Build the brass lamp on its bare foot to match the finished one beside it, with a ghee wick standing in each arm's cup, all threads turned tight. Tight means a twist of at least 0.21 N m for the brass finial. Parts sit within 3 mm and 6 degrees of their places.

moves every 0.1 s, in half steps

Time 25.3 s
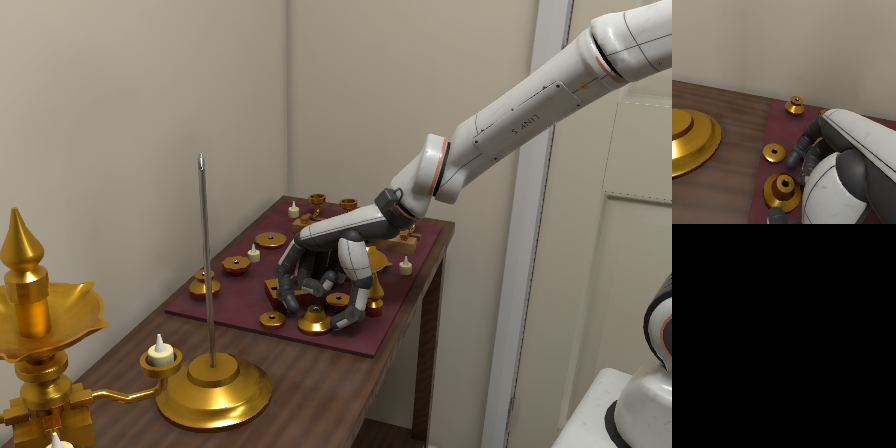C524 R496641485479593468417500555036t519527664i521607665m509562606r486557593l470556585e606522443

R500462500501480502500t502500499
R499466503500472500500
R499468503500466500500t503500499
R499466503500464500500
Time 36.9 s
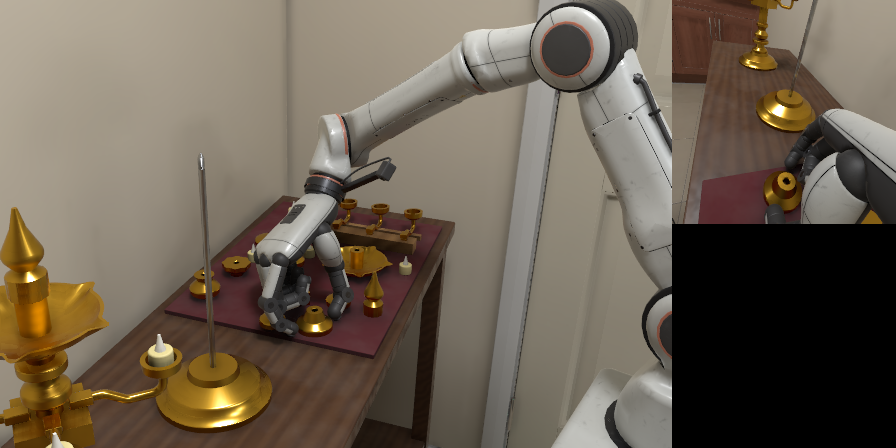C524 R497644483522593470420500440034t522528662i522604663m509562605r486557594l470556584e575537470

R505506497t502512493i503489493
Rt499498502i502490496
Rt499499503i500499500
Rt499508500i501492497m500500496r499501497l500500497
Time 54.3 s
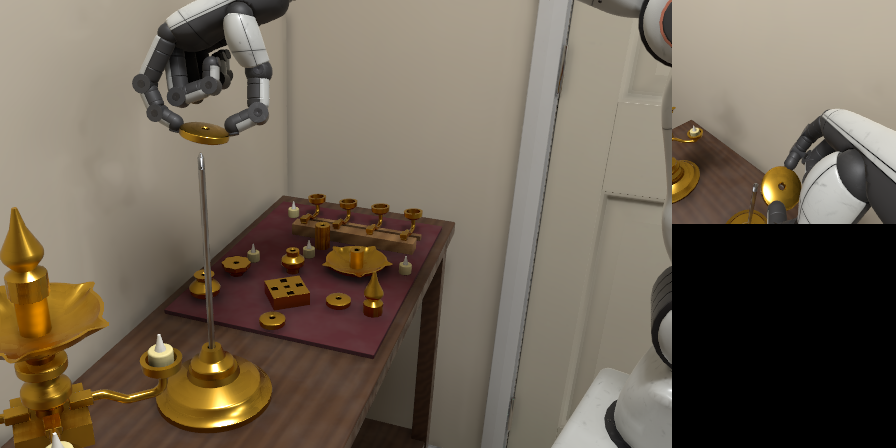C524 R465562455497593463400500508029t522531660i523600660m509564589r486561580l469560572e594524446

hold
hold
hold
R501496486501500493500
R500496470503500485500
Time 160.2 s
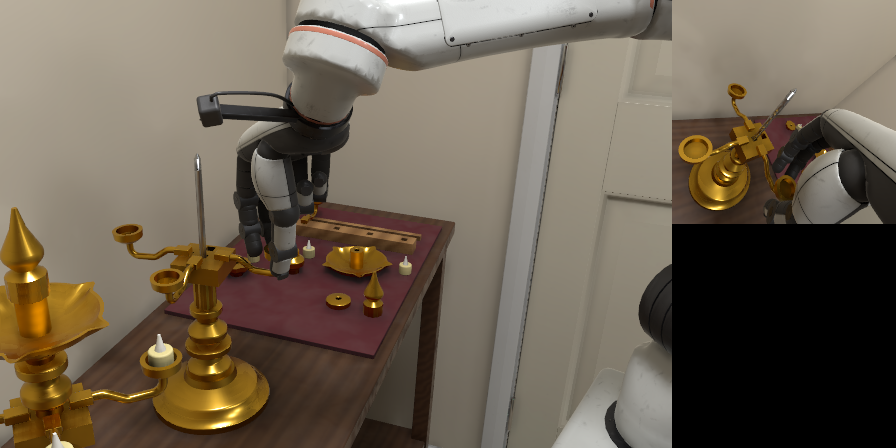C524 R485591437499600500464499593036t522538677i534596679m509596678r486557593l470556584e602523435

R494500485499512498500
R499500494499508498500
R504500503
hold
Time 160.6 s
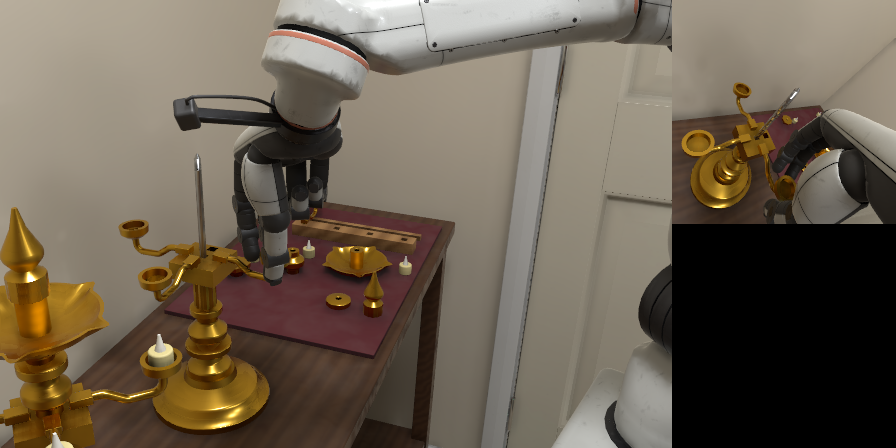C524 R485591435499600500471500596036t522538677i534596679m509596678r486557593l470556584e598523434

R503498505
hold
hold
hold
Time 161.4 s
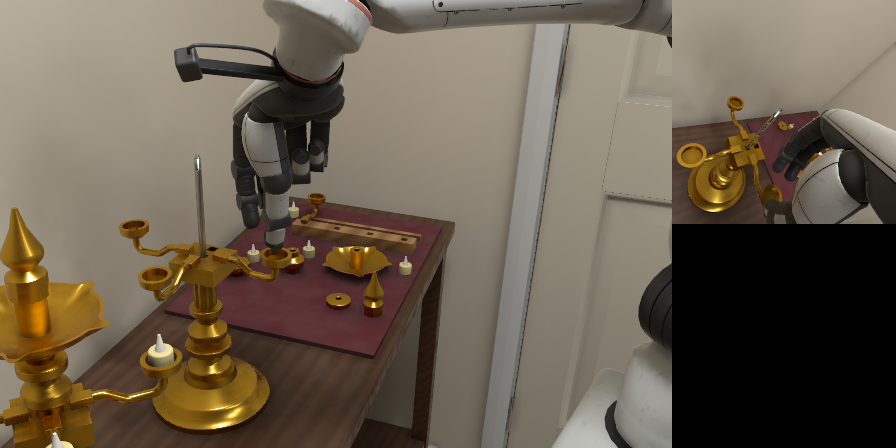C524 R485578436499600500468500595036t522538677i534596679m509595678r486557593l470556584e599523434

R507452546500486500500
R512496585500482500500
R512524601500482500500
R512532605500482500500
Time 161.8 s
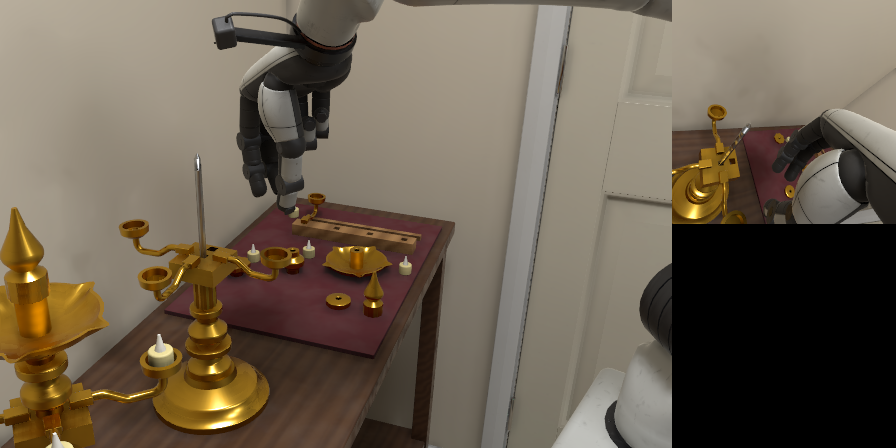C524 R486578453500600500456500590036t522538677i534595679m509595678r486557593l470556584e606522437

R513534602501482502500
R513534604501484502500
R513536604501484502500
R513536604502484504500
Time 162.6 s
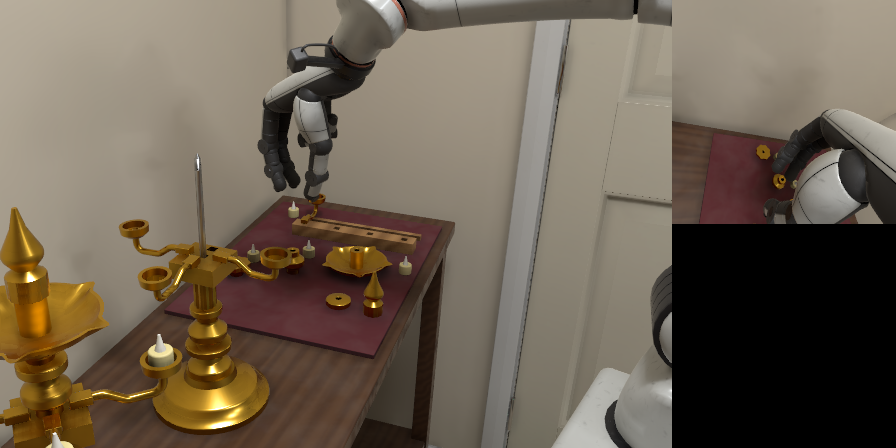C524 R491593497501600499434501575036t522538677i534595679m509595678r486557593l470556584e612522439

R512536605502484504500
R514538606502484504500
R514538606502482504500
R512536602501484502500
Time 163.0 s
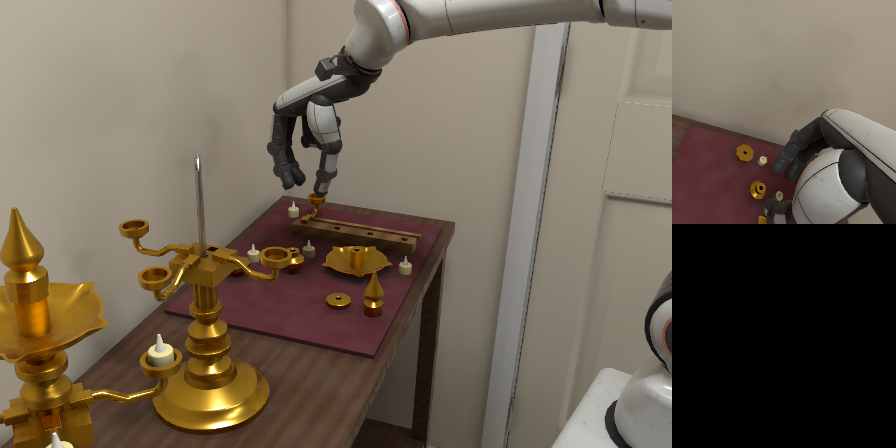C524 R493601519500600499424501565036t522538677i534595679m509595678r486557593l470556584e606522443

R513538604503484501500
R512536602504484503500
R512536602502484504500
R512536602501484502500
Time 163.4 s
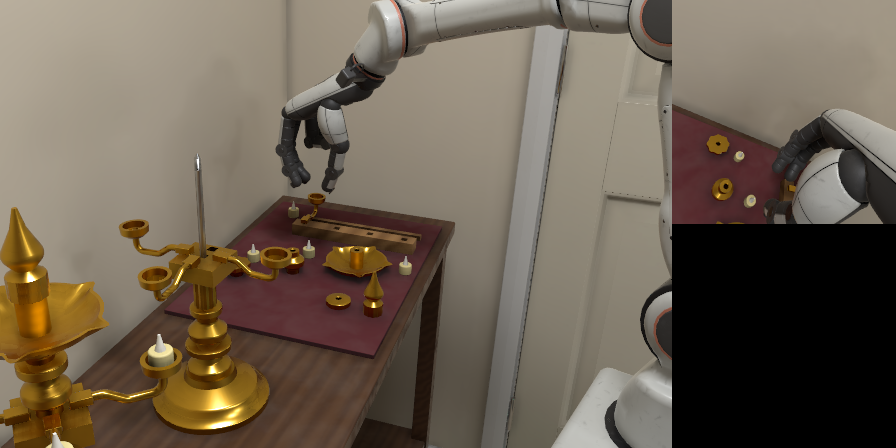C524 R495608542500600499417501555036t522538677i534595679m509595678r486557593l470556584e597525455

R514538602501484502500
R513536600501484502500
R513536600501484502500
R513536600502484504500
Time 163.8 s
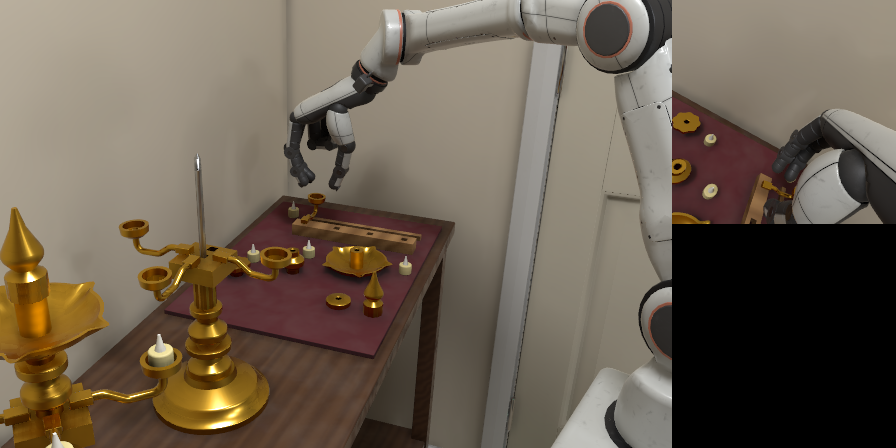C524 R497616564501600499410501544036t522538677i534595679m509595678r486557593l470556584e589532471

R513536600504484503500
R512532594503486501500
R511526574501488502500
R507518551501492502500
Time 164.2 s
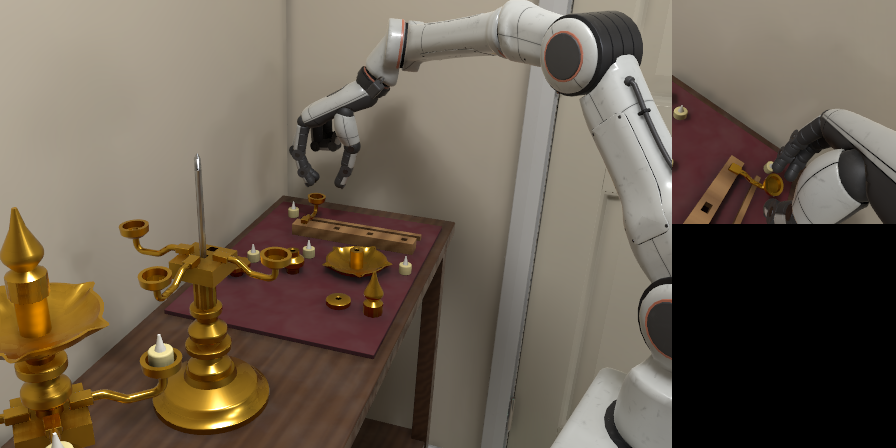C524 R499623582500600499406500533036t522538677i534595679m509595678r486557593l470556584e584543488

R503508526
hold
hold
R501498497
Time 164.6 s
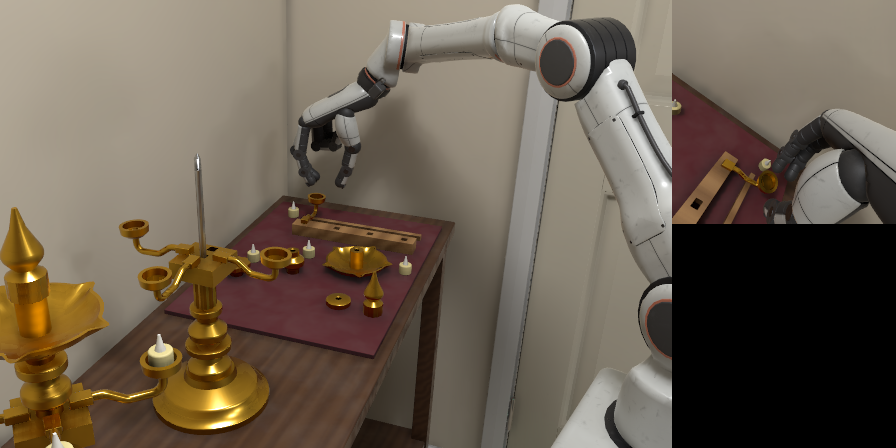C524 R499624585500600500406500533036t522538677i534595679m509595678r486557593l470556584e584546491

hold
hold
R501498497
hold
hold
R501498497
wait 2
R486516499500494500500
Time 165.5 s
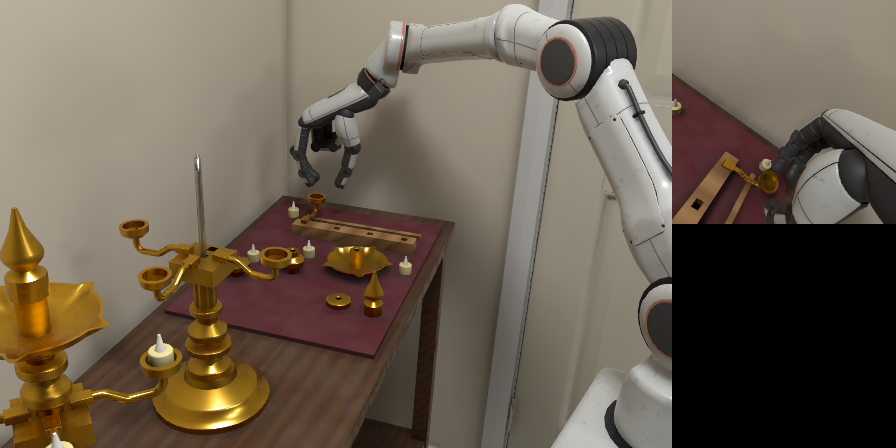C524 R499624584500600500406500533036t522538677i534595679m509595678r486557593l470556584e584546490

R475536500500488500500
R479548500
R491540500501496502500
R497520499
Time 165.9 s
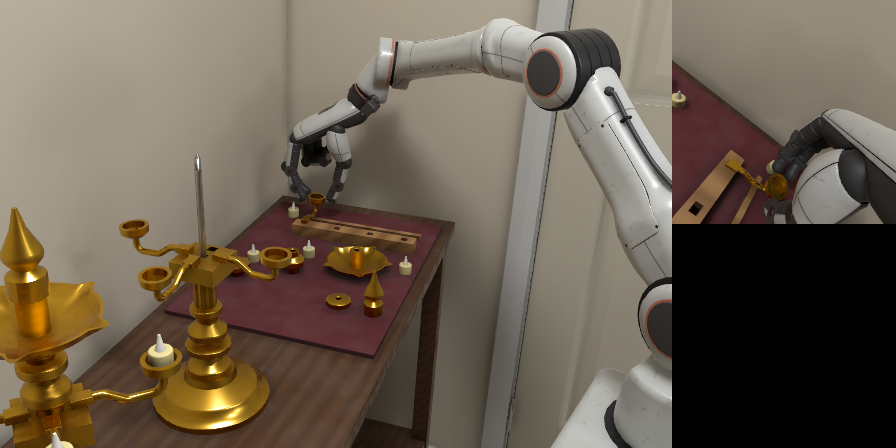C524 R495633585500600500404500527036t522538677i534595679m509595678r486557593l470556584e581550494

hold
hold
R501498497
hold
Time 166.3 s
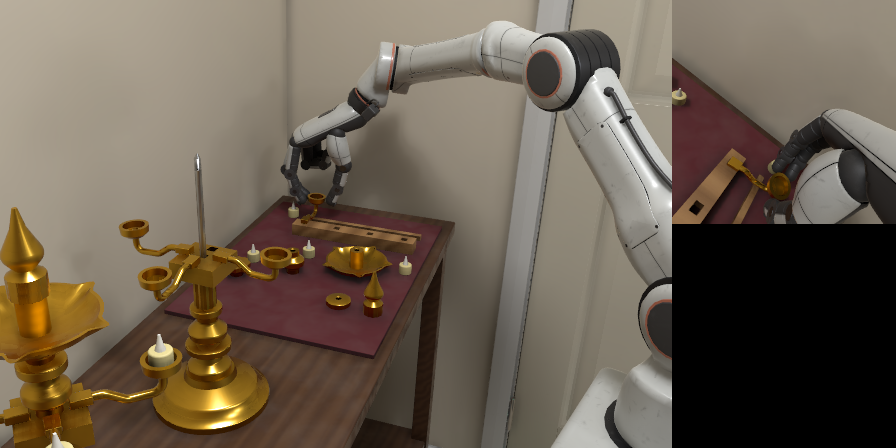C524 R495634585499600500404499527036t522538677i534595679m509595678r486557593l470556584e581550494

Rt500505500i500493499m500495500
hold
R502498499t500505500i500494500
Rt500500499i499500500m500495500
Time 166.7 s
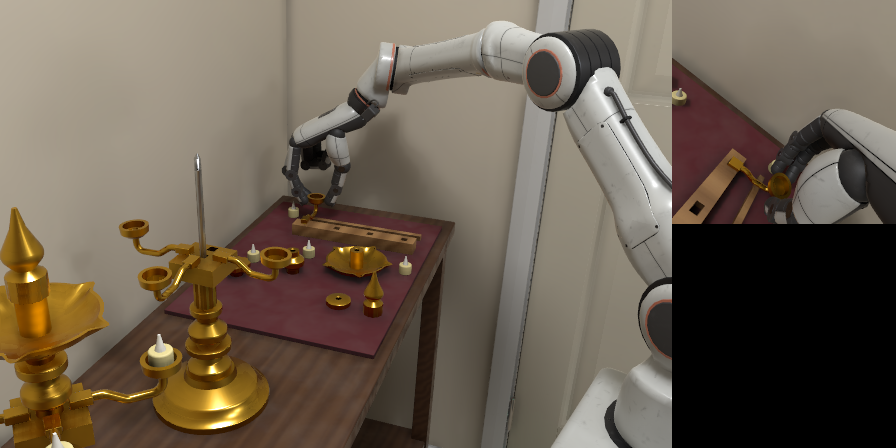C524 R495634584499600500404499527029t522541677i534591678m509591678r486557593l470556584e581550494

Rt500507498i499497499m500498499
Rt501519495i498491497m500493497r500501497l500500497
Rt502529491i498487496m500490495r500500496l501500496
Rt502522494i499489497m500491496r500500496
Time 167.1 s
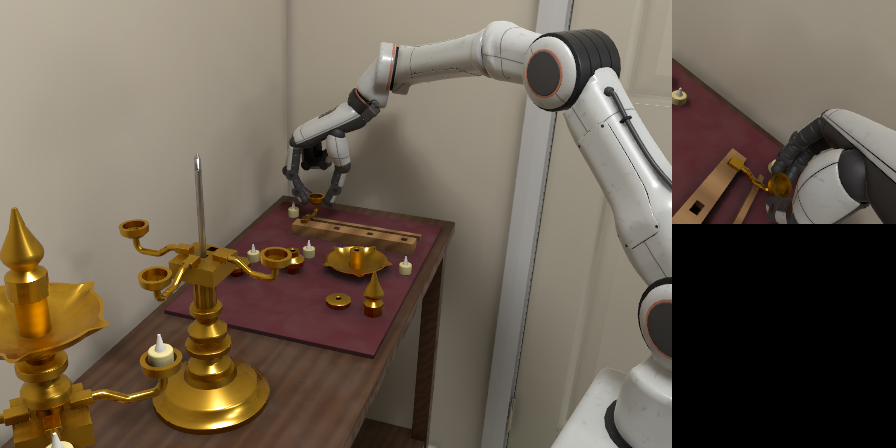C524 R495634584499600500404499527026t521543676i533590678m509590678r486557591l470556582e581550494

Rm500490496r500500496l501501496
Rr500500496
Rr500500496l501501497
Rr499501496l500501497
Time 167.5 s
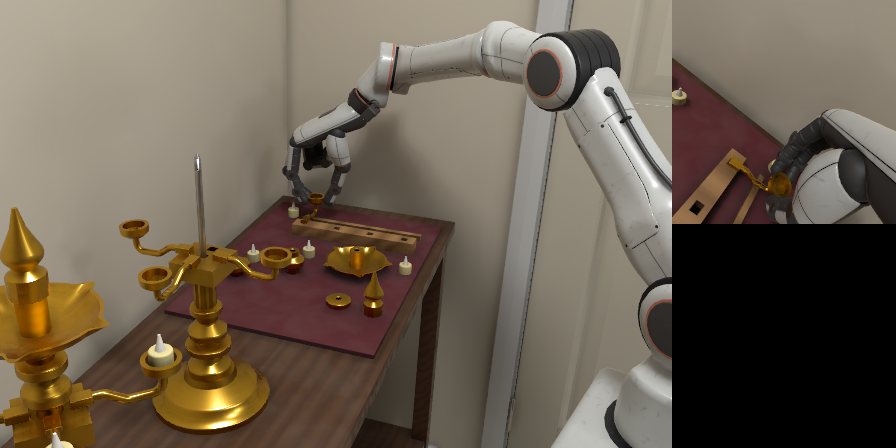C524 R495634585499600500404499527026t522543676i534590678m509590677r486557586l470557578e581550494

hold
R502492499i498489497r499501496l500501497
R502480499
R502472499r500501497l500501497
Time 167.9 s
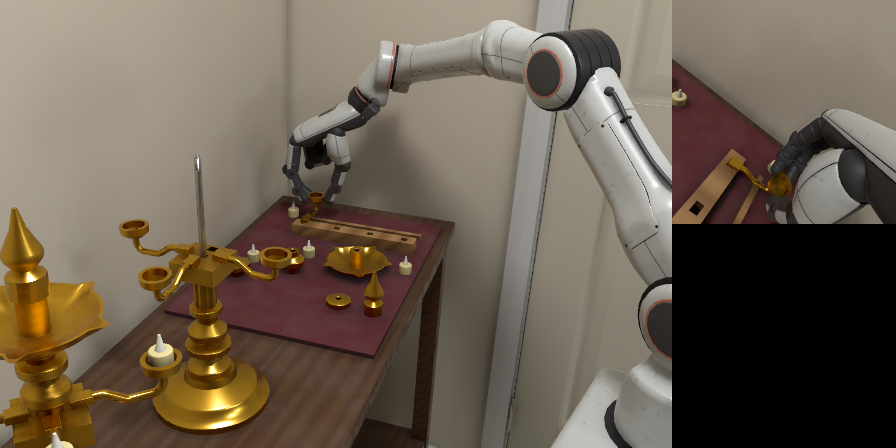C524 R495632585499600500404499527026t522543676i534590678m509590677r486558582l469558574e581550494

R502468499t502524493i497487496m499489496r500502498
R501464497t502522493i498488496m499490496
R500448496t502525492i498486496m499488496r500502499
R495442473t503528491i498485495m499487495r499502499
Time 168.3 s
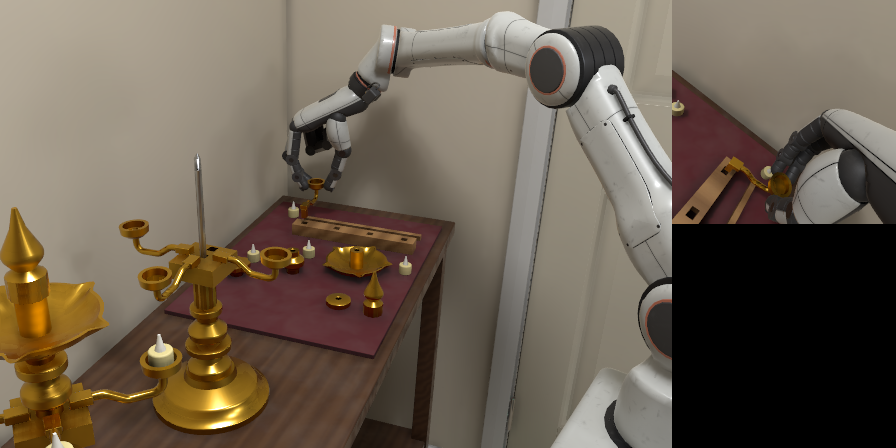C524 R495624584499600500404499527025t522543676i534590678m509590677r486560580l469559572e581548493

R489448438499502498500t503530490i497484495m499486494
R483456409
R480460400
R480464397501500497500
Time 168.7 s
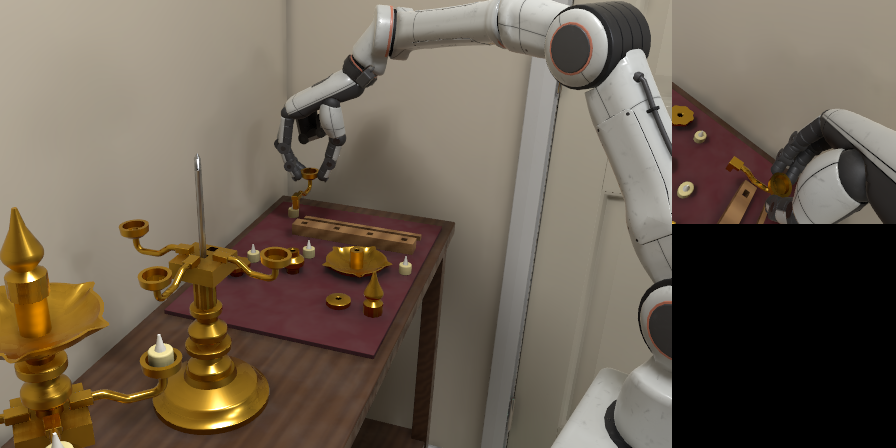C524 R492615568500600500404500528025t522543676i534590678m508589677r485561580l469559572e584538480

R479464395501502497500
R480464400
R479464395
R480464397497500499500
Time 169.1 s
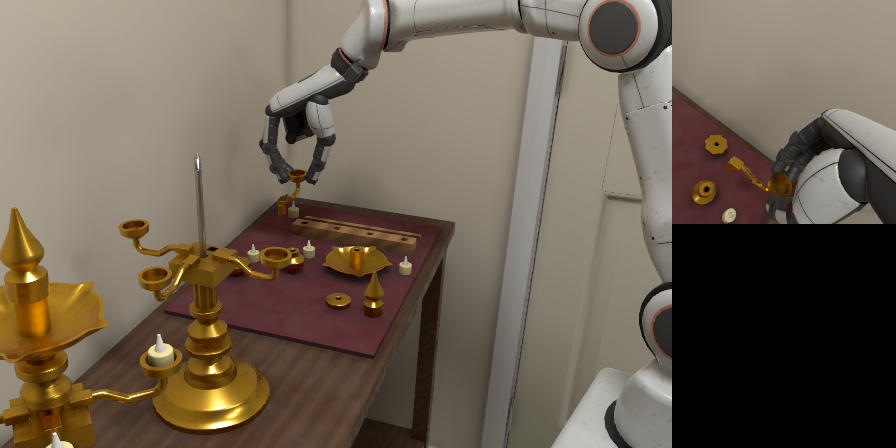C524 R487607545501600501404500530025t522543676i534590678m508589677r485561580l469559572e589530465

R481464399499502498500
R480466397
R479464395
R479464398497502499500
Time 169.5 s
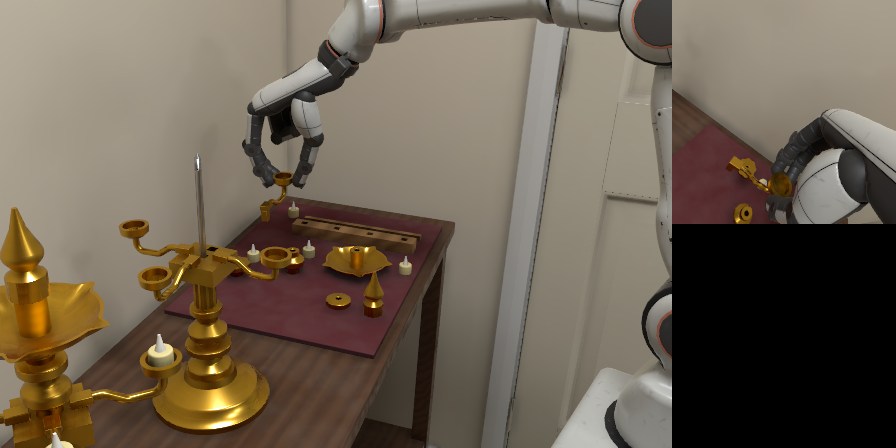C524 R483600523501600502405501531025t522543676i534590678m508589677r485561580l469559572e595525453

R480464400
R481466399499500498500
R481464399499500498500
R481466399
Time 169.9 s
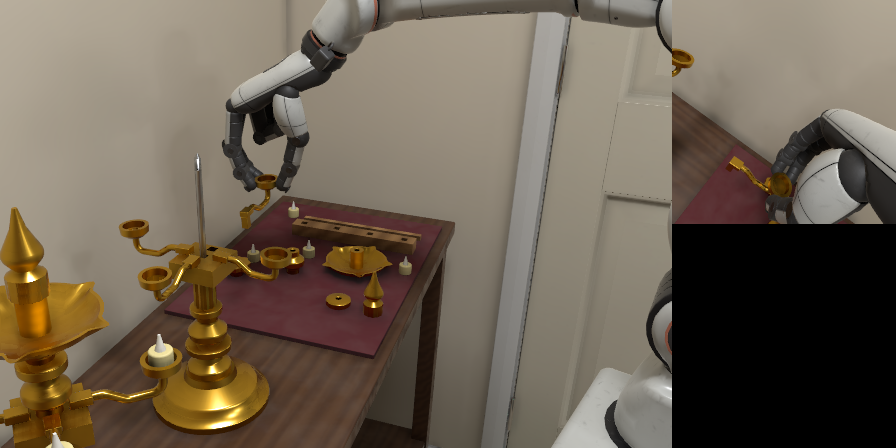C524 R478593501502600502405501532025t522543676i534590678m508589677r485561580l469559572e600523445

R482466400497502499500
R482464396
R481464399
R483468411500500500500
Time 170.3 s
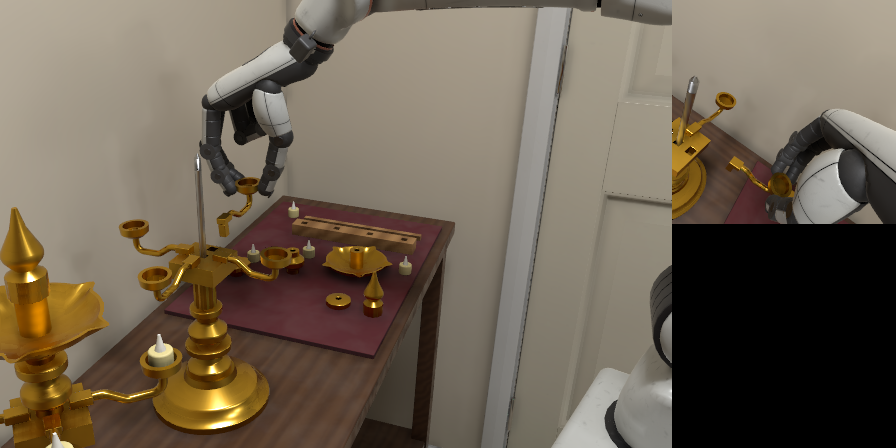C524 R474586479502600501406502533025t522543676i534590678m508589677r485561580l469559572e603523441

R488476432
R493486458497500499500
R498494483497500499500t502529490m500487495
R502498499
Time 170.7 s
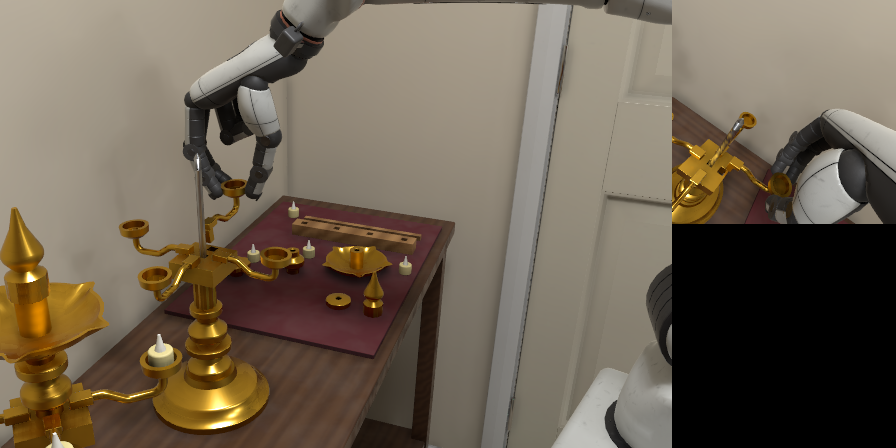C524 R472583469503600502406502534025t522543676i534590678m508589677r485561580l469559572e603522440

hold
hold
hold
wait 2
R504498503
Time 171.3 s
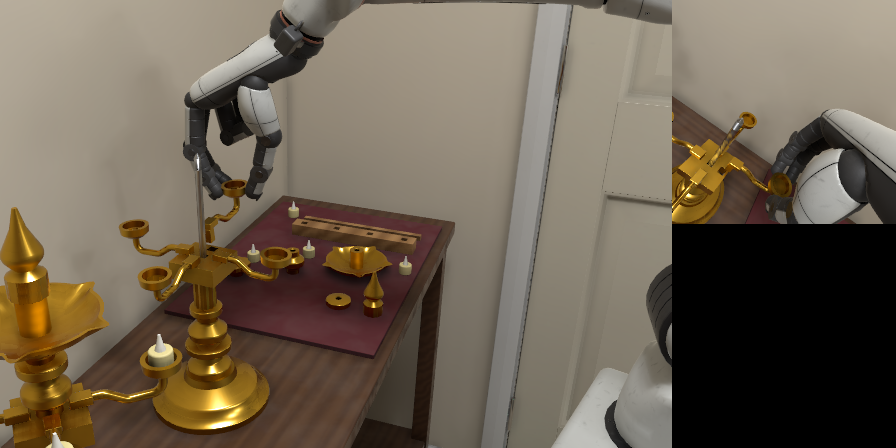C524 R472583469503600501406502534025t521543676i534590678m508590677r485561580l469559572e603522440

hold
hold
hold
R511498496501500506500
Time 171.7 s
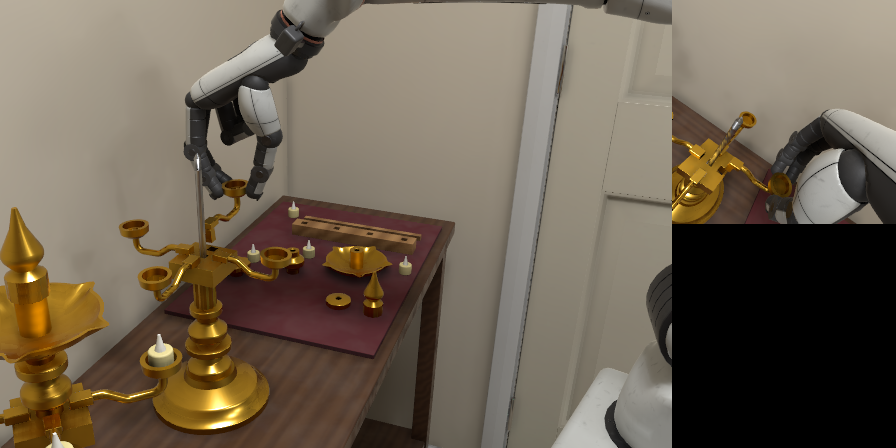C524 R472583469502600501406502534025t521543676i534590678m508590677r485561580l469559572e603522440

R520498491502500512500
R516496491503500510500
R507500496
R501508497504500498500
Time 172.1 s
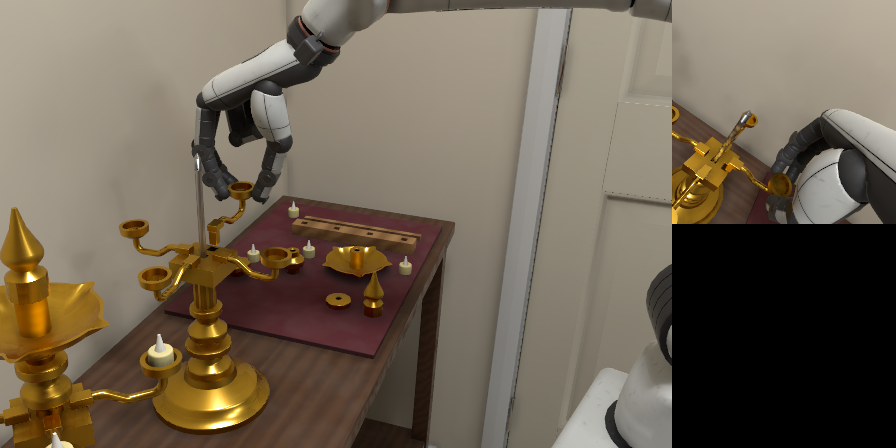C524 R474584468497600503406497534025t521543676i534590678m508590677r485561580l469559572e609522439

R499508498
R500506496505500497500
R501504497506500499500
R499504498504500500500
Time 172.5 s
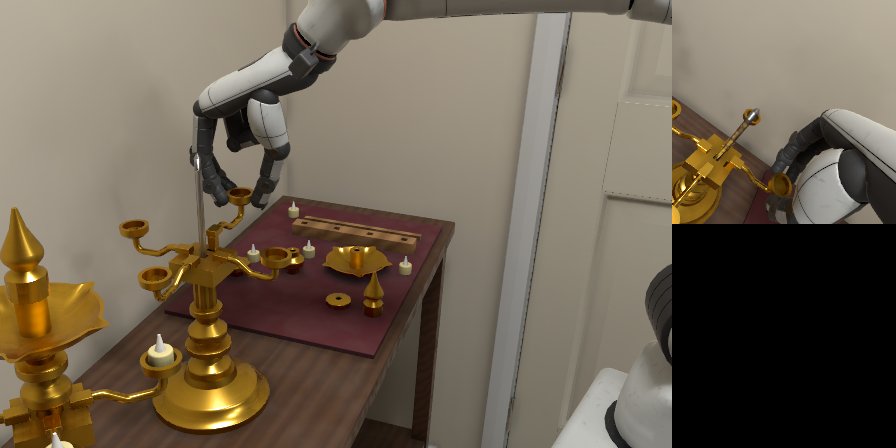C524 R474585467499600507406496534025t521544676i534590678m508590678r485561580l469559572e609522439

R500506500504500498500
R502504499
R504502498
R504502500
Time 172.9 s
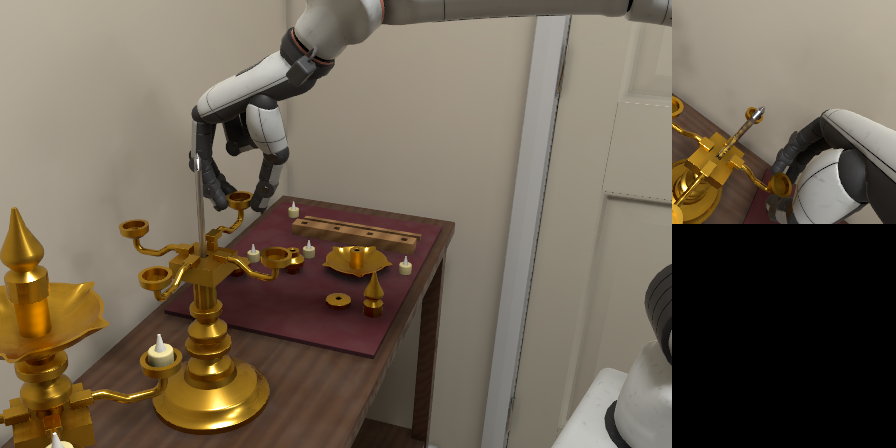C524 R474586466500600508406497534025t521544676i534590678m508590678r485561580l469559572e608522439

R504502503
R502500504
hold
hold
hold
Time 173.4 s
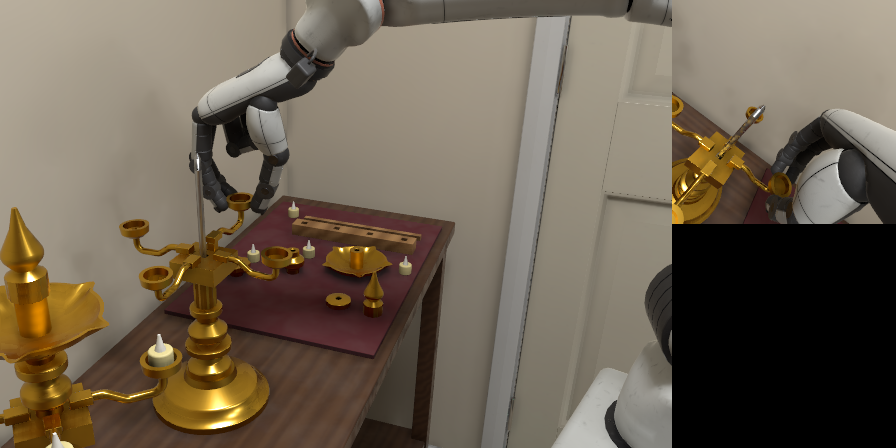C524 R474587467500600508406497534025t521544676i534590678m508590678r485561580l469559572e608522439

hold
R502502499502500499500
R502506499504500498500
R502510499504500498500
R502510499504500500500
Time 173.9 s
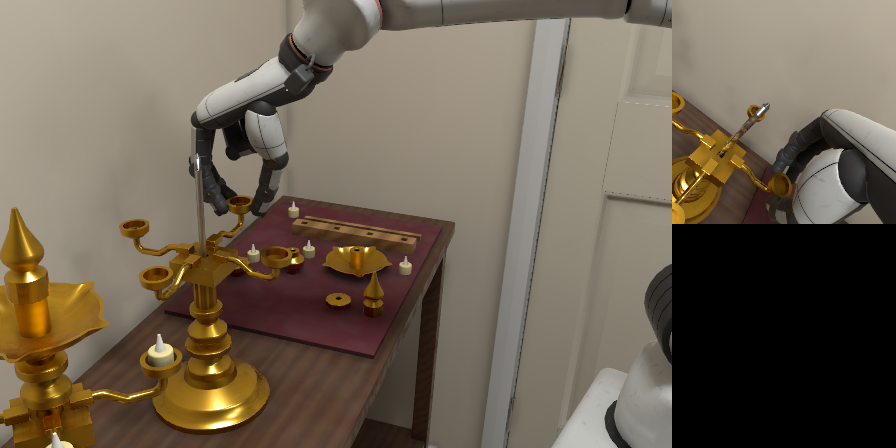C524 R474588467501600510406497534025t521544676i534590678m508590678r485561580l469559572e608522439

R502512499
R502510499
R502506499
R502504499
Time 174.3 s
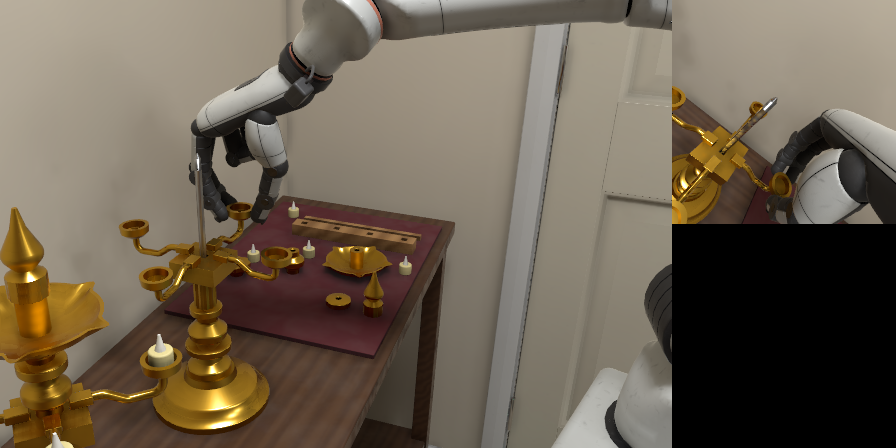C524 R474590467500599511406496534025t521544676i534590678m508590678r485561580l469559572e608522439

R498504501500494500500
R496502505500490500500
R493500504500488500500
R493500504500488500500
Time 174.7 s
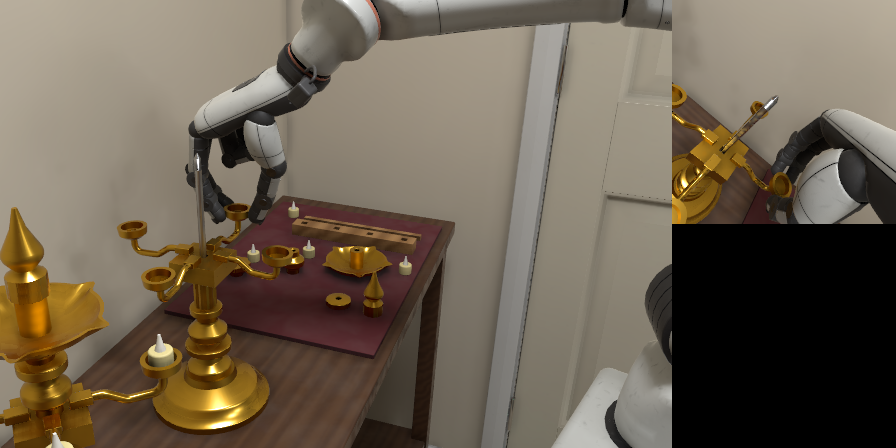C524 R472591467500599511404496528025t521544676i534590678m508590678r485561580l469559572e607522439

R501500502500498500500
R508500498500508500500
hold
R504500498502502499500
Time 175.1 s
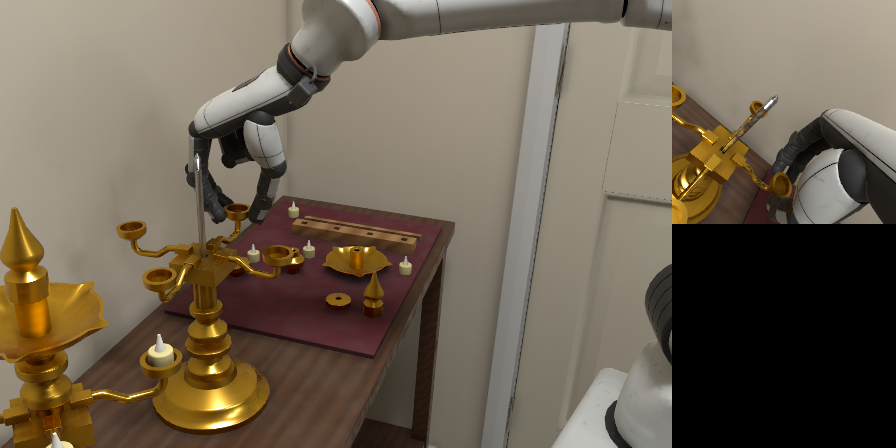C524 R473591467500599511404496529025t521544676i534590678m508590678r485561580l469559572e607522439

hold
hold
Rt502521494i498487496m500489496
R502498499t501507499i499496499m500496499
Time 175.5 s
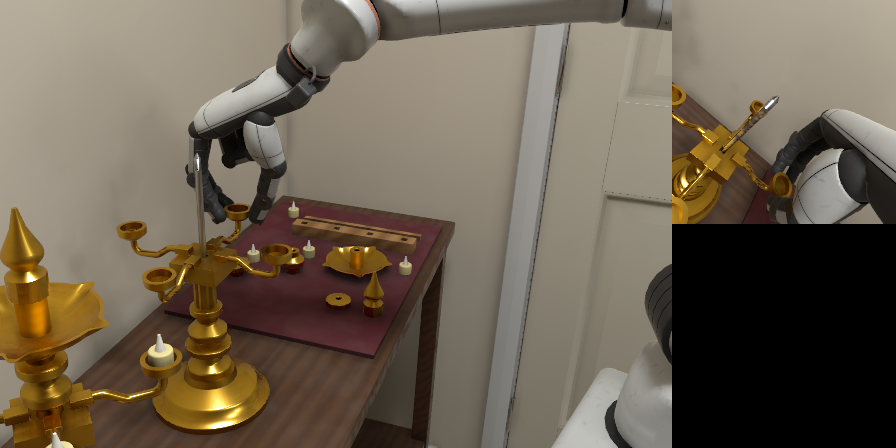C524 R473591467500599511404497529025t521544676i534590678m508590678r485561580l469559572e607522439

Rt500499500i500501500m500501500
R503496501500500500500t500499500i500502500
R503496501t500499500i500502500m500502500
R503492501t500499500i500502500m500502500
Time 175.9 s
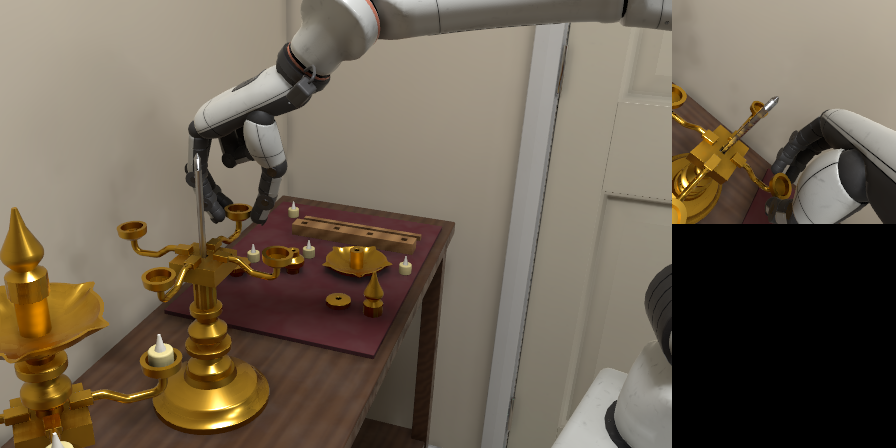C524 R473590467500599511404497529030t521541677i534592678m508592678r485561580l469559572e607522439

R503478501496500502500t500498500i500503500m500503500
R503464501494500501500t500498499m500503499
R502452504494500501500m500501500r500499501l500499501
R502450504494500501500t501499500r501499502l500498505
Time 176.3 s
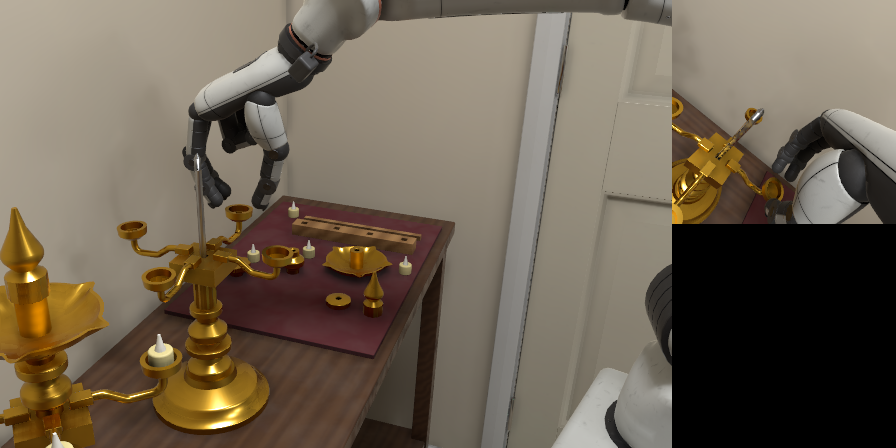C524 R473584467499600508405497530035t520539676i534595678m508595678r485561580l469559572e607522439

R503456501r501497509
R503466501498500501500r501498506l501498508
R503480501r500499504l501500505
Rr499500503l501500504
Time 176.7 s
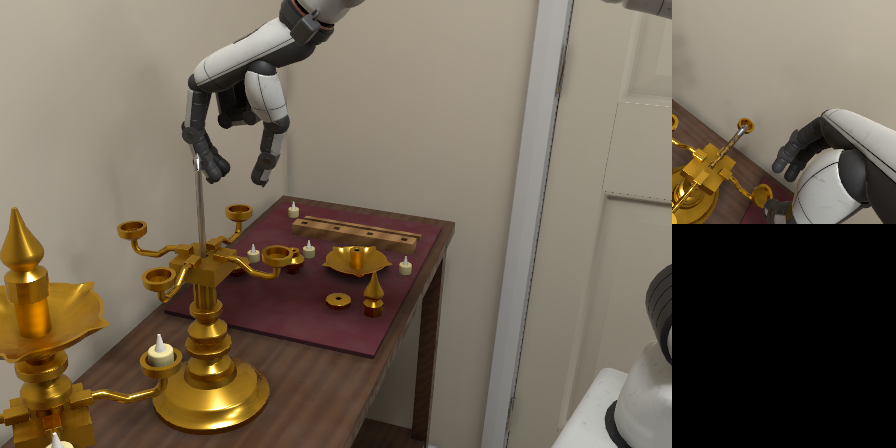C524 R473577467499600506405497530035t521538676i534595678m508595678r487558587l469556580e607522439

Rl501500502
Rr500500503l500500502
Rt500499500m501500500r500500503l500500502
Rt500494501i499508502m500495496r500499502l501499502
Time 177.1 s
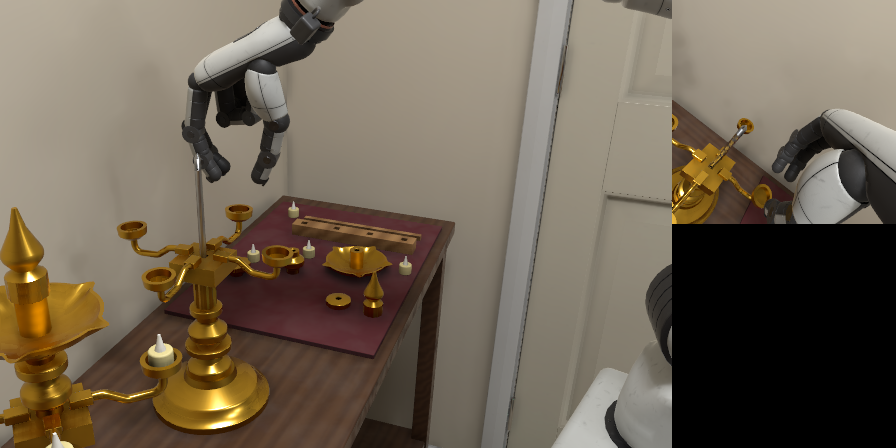C524 R473577467499600506405497530035t521538676i534595678m509595678r486558590l469556583e607522439

Rt500478503i496526504m499478480r500499502l501499501
Rt500460502i492540502m499467453r500499502l501499501
Rt501456498i493538498m500476445r500500502
Rt500468495i492528494m501490451
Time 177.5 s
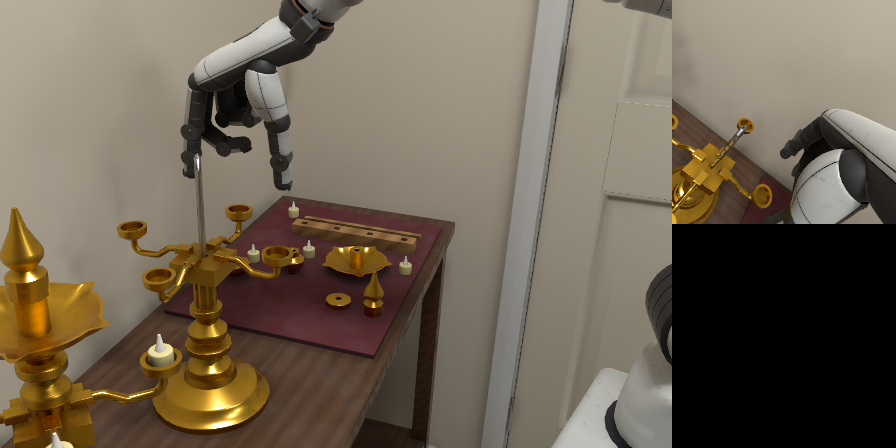C524 R473577467499600506405497530077t521501679i527635681m508562633r486557593l470555585e607522439

Rt500484496i494514495m501498478
Ri496507497m501498491
Rm500500496
hold
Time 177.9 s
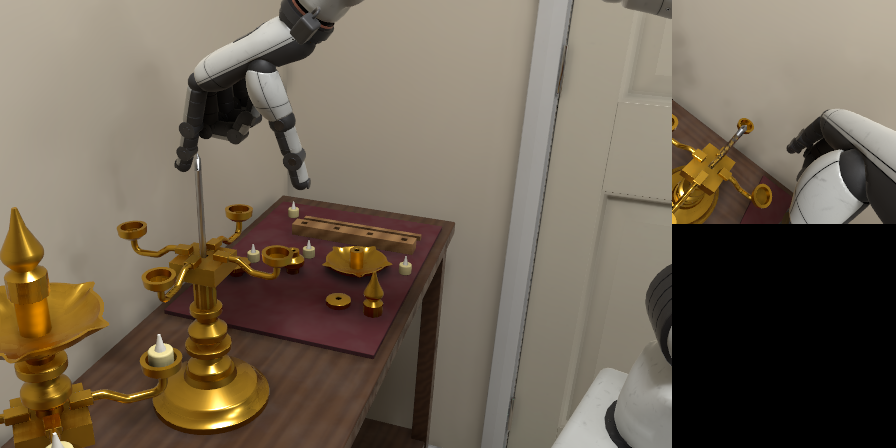C524 R473577467499600506405497530096t521485675i522643678m509561608r486557594l470555585e607522439

Rm500501497
hold
R501508511500504500500t500511501i500497500
R501524531500510500500t500516501i500491500
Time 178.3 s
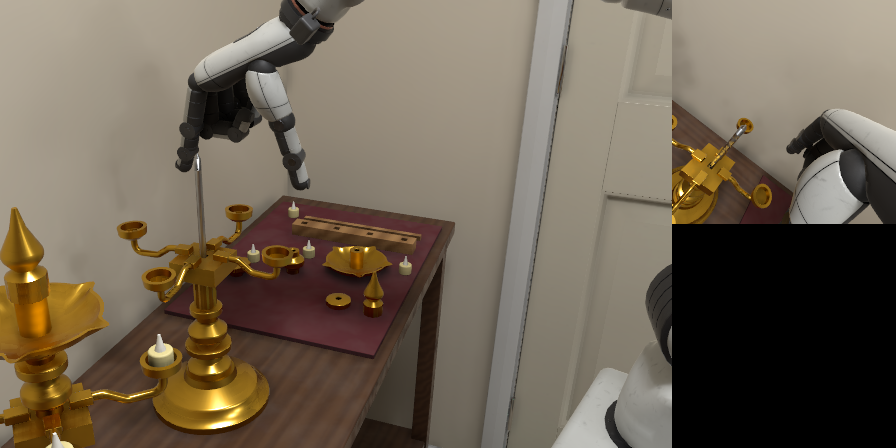C524 R473577468499600506405497531093t521487676i522641678m509562606r486557594l470555585e607522439

R499542553498516501500t500516501i500492500
R500556571498524501500t500513500i500494498
R499566578498526501500t500513500i500493499
R498568581498528501500t500514500i500490500
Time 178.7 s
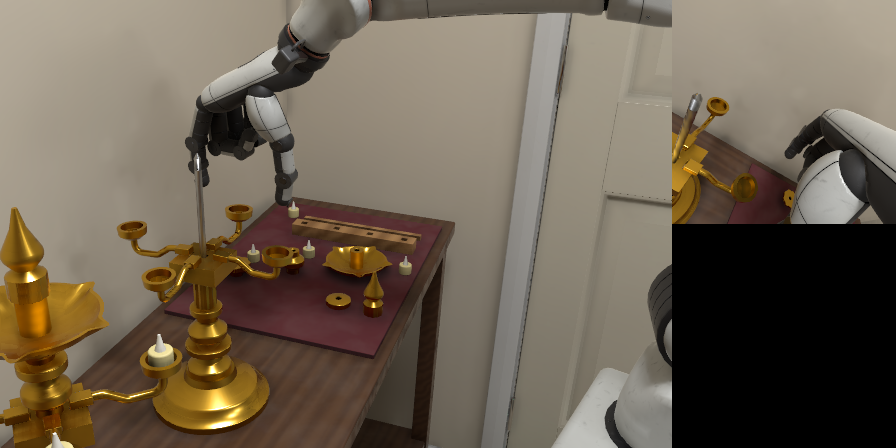C524 R472589481500600505411498545068t521507676i522630678m509562606r486557594l470555585e603523441

R498566581498528501500t500513500i500487500
R498566581501526502500t500510498i499488500
R500568584501528502500t500509493i500489497
R501568581501528502500t500509486i500488488
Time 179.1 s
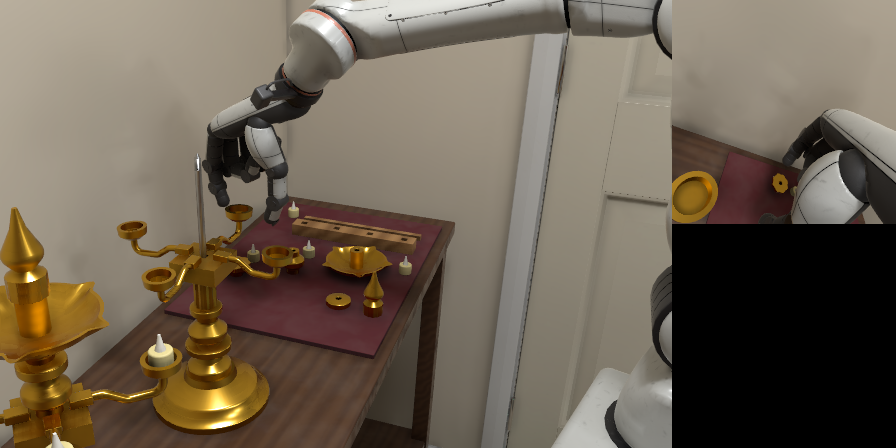C524 R471604499500600503422498563045t521522674i521615678m509562606r486557594l470555585e596524445

R501566581500528500500t501507486i502488481
R498566581500528500500t500503491i502489482
R498568581501528502500t502506491i502490490
R498568581501528502500t502511494i501495497
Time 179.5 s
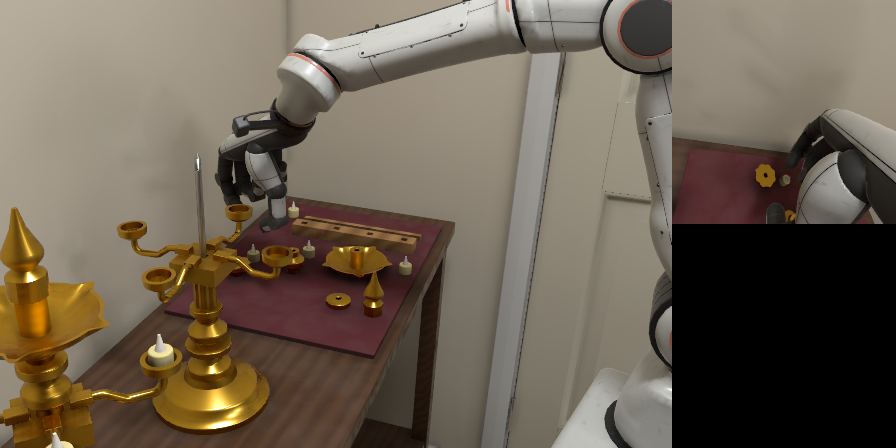C524 R471619516500600501437500577029t522529660i524599657m509562606r486557594l470555585e585528451

R500564580501526502500t502509495i501496500
R500566580501526502500t499499501i500498499
R499556569501524502500t499501500i501493497m500500497r500501497l500501497
R498542551501518502500t500498499i500498500m500501500r500500501l500501500
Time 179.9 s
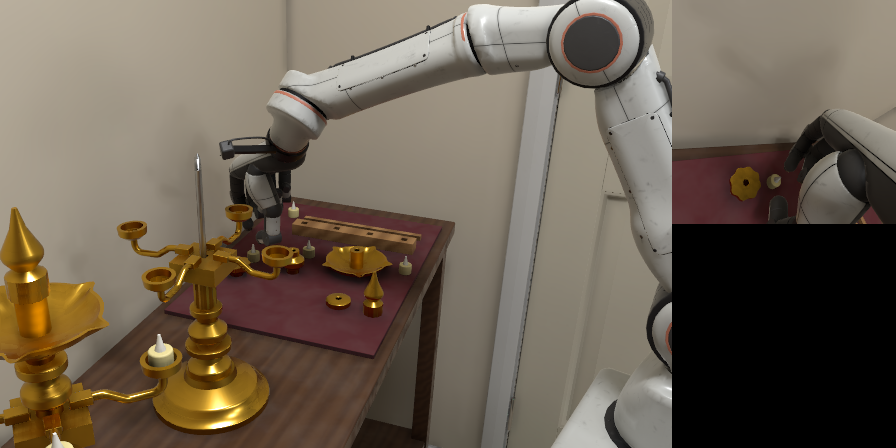C524 R470633533500600499453501588021t523535656i524594656m509562605r486557593l470555584e575534460

R501524531503512501500t501501498m500500501r500500501
Rt501502499i500500501m500500502l501500501
R501498502t501509497i501493497m500500497r500501497l501500498
Rt501503500i499500500m500501500r499500500l500499500
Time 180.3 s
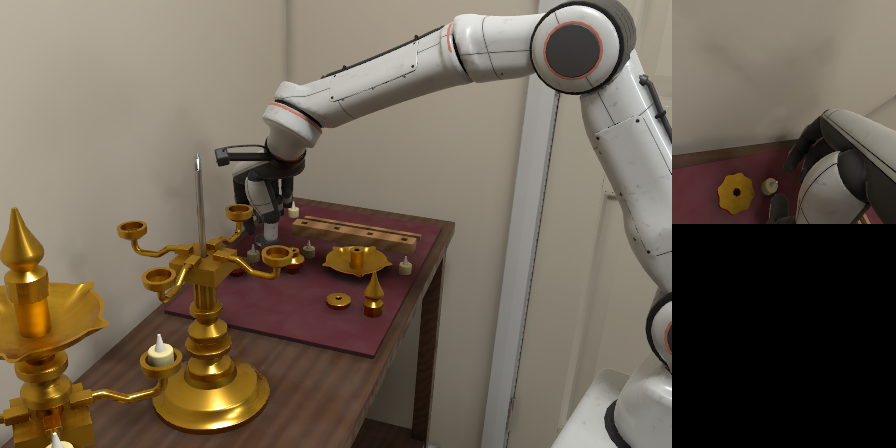C524 R470636537500600500457500590016t524539654i525591656m509562605r486557593l470556584e573536462

Ri499502501m500500501r500500501
R502500499i499504502
hold
hold
